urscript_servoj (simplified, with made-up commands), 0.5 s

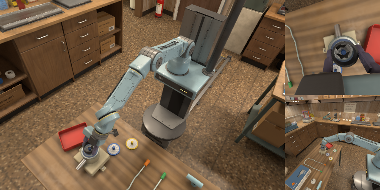R joints -1 69 5 49 -20 37 0, 854 28 922, 51 -1 -86, -1 -100 0, 52. Torso joints 581. Base. Camera 1064 380 1706, -58 -37 -72, -61 79 9
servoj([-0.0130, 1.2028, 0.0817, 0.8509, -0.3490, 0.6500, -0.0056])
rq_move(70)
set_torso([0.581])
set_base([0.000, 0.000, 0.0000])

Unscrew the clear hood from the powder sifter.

servoj([0.2423, 1.2613, 0.5491, 0.8289, -0.4244, 0.8413, -0.9548])
rq_move(104)
set_base([0.000, 0.000, -0.0003])
